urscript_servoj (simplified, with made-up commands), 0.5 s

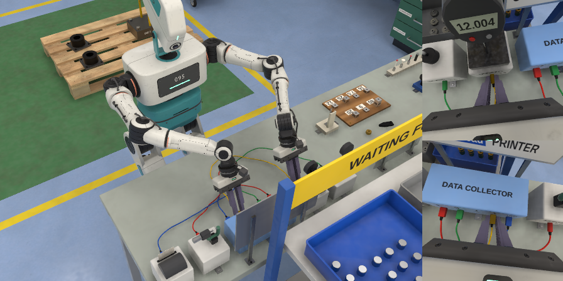R joints 99 13 -107 61 -95 67 -125, 680 -102 53, 42 -3 -91, -7 -100 1, 17. L joints 97 22 -105 60 87 -63 37, 699 170 52, 42 -3 -91, -7 -100 0, 12. Torso joints 310. Base. Camera 1410 -739 1412, -57 40 -71, 59 81 -1
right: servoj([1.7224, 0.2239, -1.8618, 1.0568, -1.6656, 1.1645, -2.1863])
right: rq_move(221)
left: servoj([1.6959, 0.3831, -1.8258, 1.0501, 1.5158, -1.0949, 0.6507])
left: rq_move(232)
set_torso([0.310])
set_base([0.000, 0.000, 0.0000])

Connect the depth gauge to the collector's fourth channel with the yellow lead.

right: servoj([1.7356, 0.2517, -1.8654, 1.1188, -1.6855, 1.1558, -2.1450])
right: rq_move(255)
left: servoj([1.7221, 0.4126, -1.8506, 1.1181, 1.5115, -1.0820, 0.6901])
left: rq_move(254)
set_base([0.002, 0.000, -0.0004])
